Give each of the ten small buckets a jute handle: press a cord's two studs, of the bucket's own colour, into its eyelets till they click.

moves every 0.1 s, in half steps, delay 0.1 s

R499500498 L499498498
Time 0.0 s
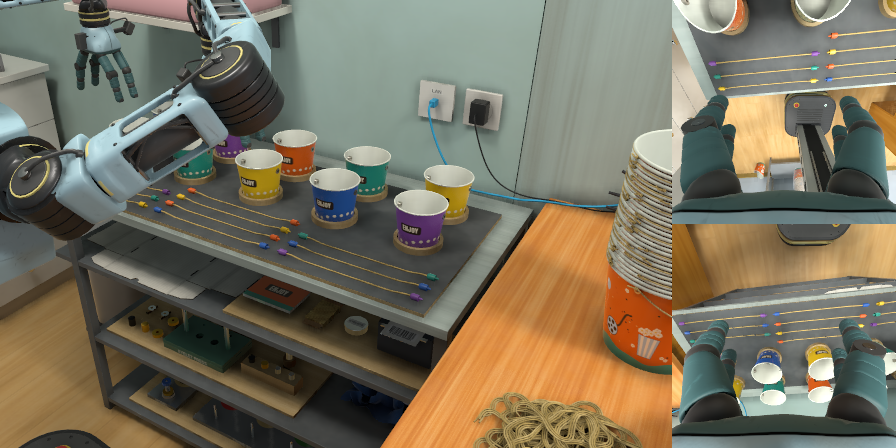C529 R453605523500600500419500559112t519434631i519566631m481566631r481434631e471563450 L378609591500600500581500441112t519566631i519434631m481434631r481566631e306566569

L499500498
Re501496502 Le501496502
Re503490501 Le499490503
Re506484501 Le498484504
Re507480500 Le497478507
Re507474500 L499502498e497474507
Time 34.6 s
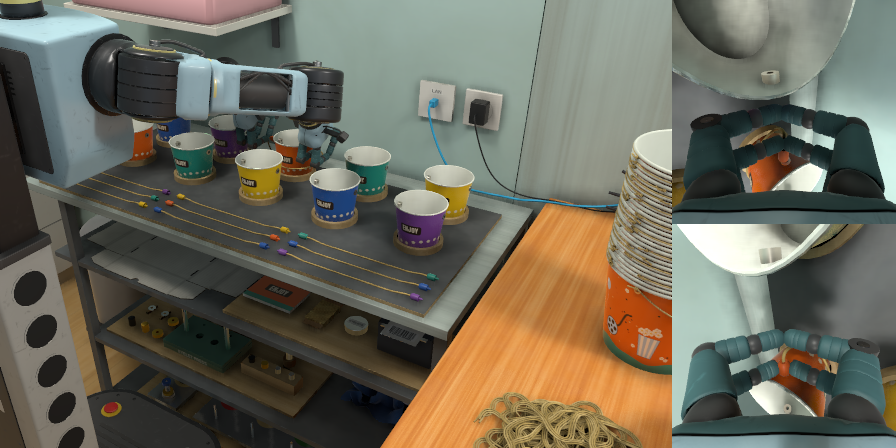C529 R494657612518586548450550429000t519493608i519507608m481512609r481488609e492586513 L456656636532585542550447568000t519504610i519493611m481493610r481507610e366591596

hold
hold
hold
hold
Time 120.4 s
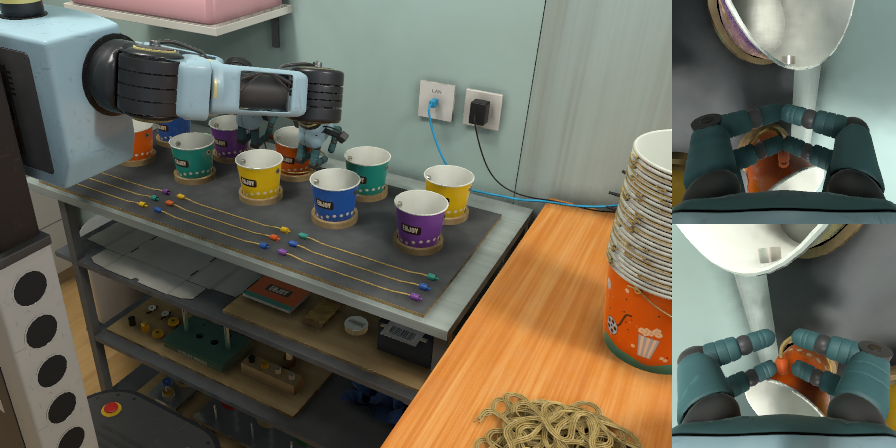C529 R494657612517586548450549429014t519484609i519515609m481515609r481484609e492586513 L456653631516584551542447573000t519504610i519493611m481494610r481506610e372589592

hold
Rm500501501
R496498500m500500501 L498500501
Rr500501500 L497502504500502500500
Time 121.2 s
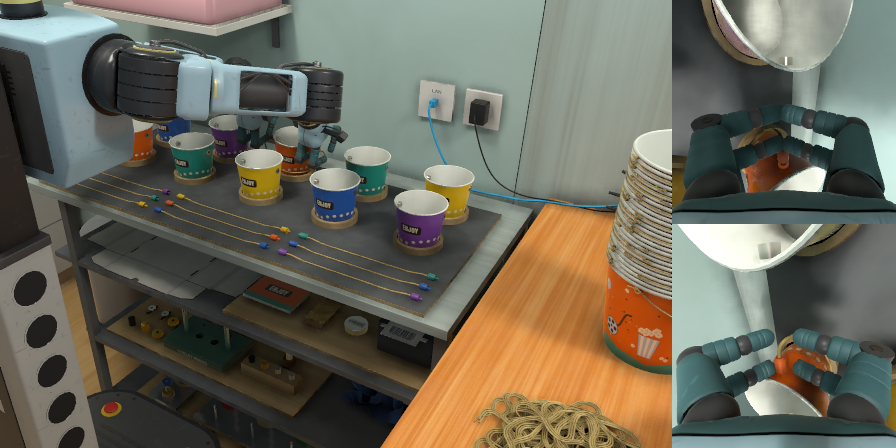C529 R493657613517586548450549429015t519484609i519516609m481517610r481483609e492586514 L456654632517584551544447573000t519504610i519493611m481494610r481506610e372590592

Rr500502500 L498506510500506500500
R496498500 L499506507500506500500
R496498500m500499499 L499504507500506500500
Rr500501499 L498504505500506500500
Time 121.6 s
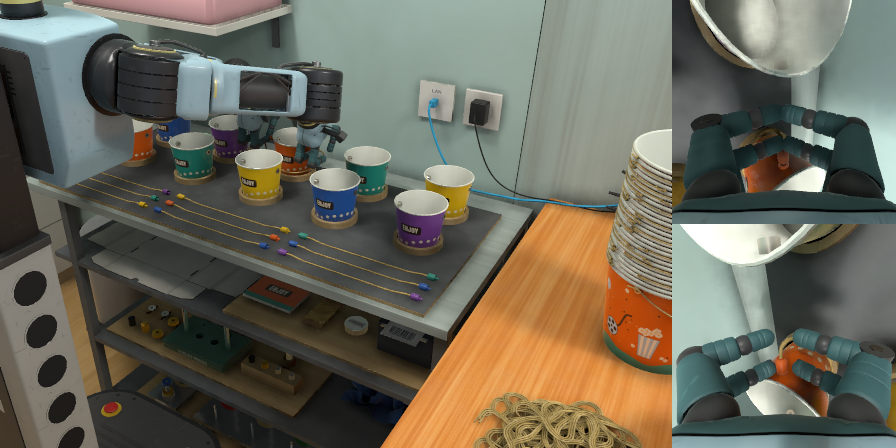C529 R493657613518586548450549429015t519484609i519516609m481516610r481485610e492586514 L456655634519584550547447571000t519504610i519493611m481494610r481506610e372590592

hold
hold
hold
hold
L497498499
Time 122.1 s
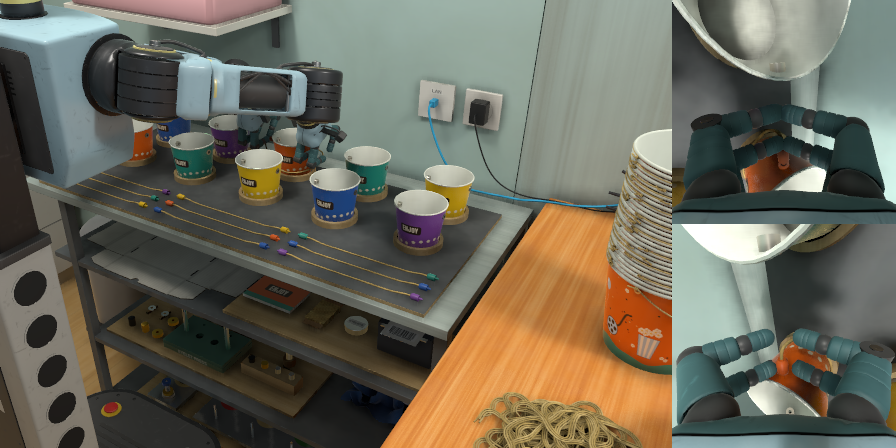C529 R493657613518586548450549429015t519484609i519516609m481516609r481485609e492586514 L456655635520585550548447570000t519504610i519493611m481494610r481506610e372590592

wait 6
Rr500499500
hold
hold
hold
hold
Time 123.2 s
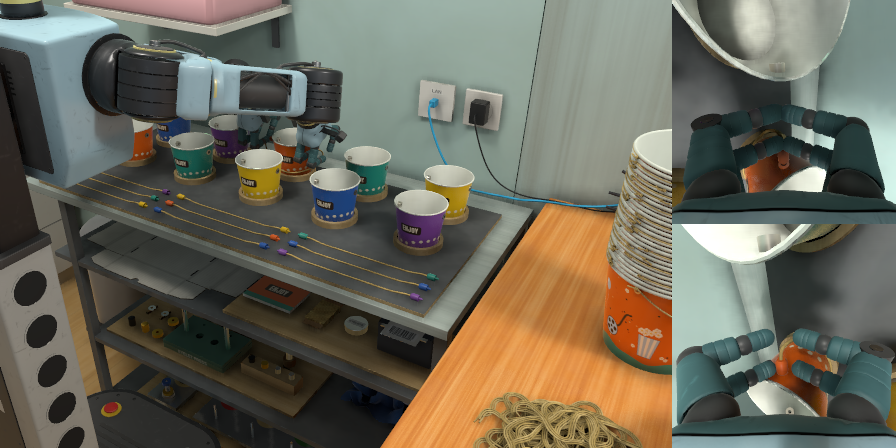C529 R493657613518586548450549429015t519484609i519516609m481515609r481485609e492586514 L456655635520584550548447570000t519504610i519493611m481494610r481506610e372590592

hold
hold
Rr500501500
hold
hold
hold
hold
Rm500500501
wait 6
Rm500500499
hold
hold
hold
hold
Rr500500501
hold
hold
hold
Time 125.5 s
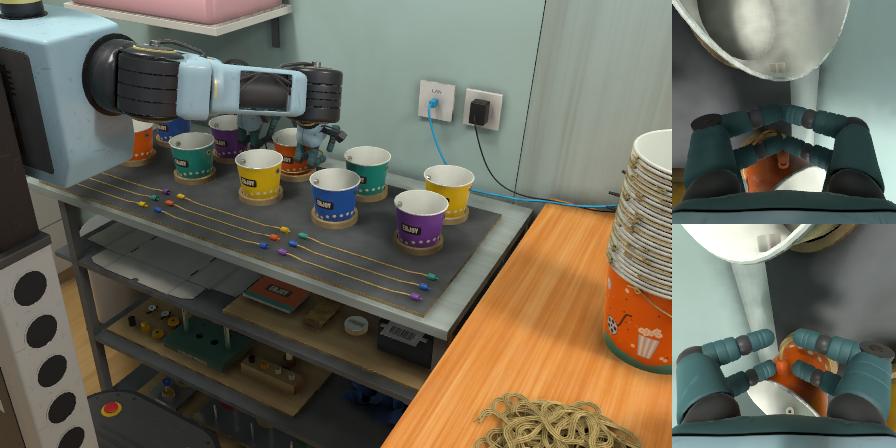C529 R493657613518586548450550429015t519484609i519516609m481516609r481484610e492586514 L456655635520584550548447570000t519504610i519493611m481494610r481506610e372590592

hold
Rr500500499
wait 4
L497496499
Rm500500501
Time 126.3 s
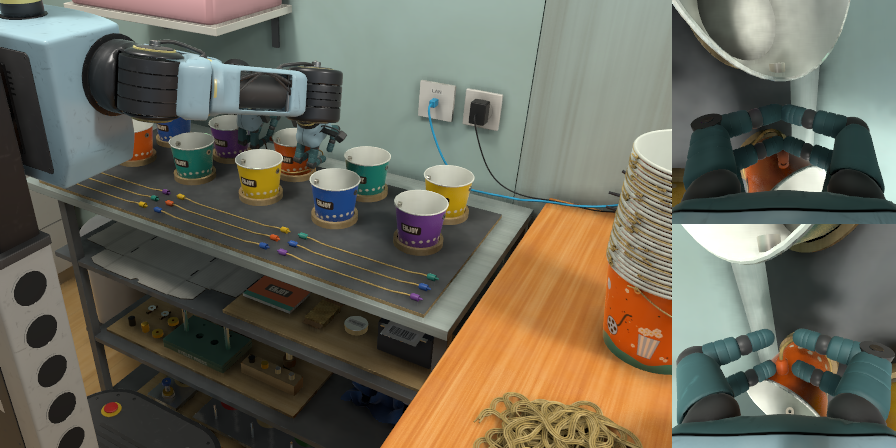C529 R493657613518586548450549429015t519484609i519516609m481515609r481484609e492586514 L456655635520584550548447570000t519504610i519493611m481494610r481506610e372590592

L497494499
L496494497
L496494497
hold
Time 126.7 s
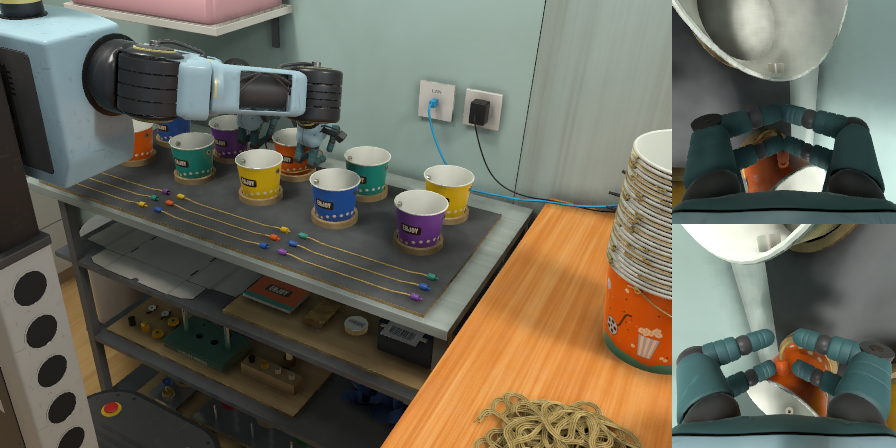C529 R493657613518586548450549429015t519484609i519516609m481516610r481484609e492586514 L456655635520584550548447570000t519504610i519493611m481494610r481506610e372590592

hold
Rm500500499
hold
hold
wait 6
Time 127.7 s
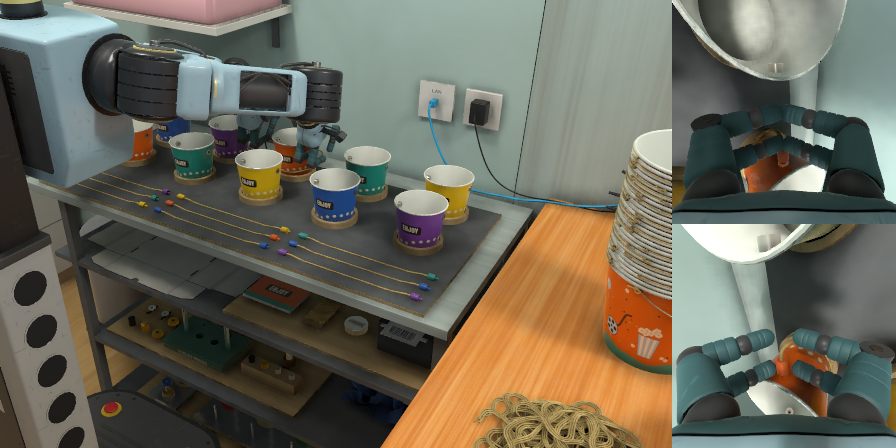C529 R493657613518586548450549429015t519484609i519516609m481516609r481484609e492586514 L456655635520584550548447570000t519504610i519493611m481494610r481506610e372590592

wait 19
Rr500500501
hold
hold
hold
hold
hold
Rr500500499
hold
hold
hold
Rr500501500
hold
hold
hold
hold
hold
L496498500
L494498501
R498498496 L492500502
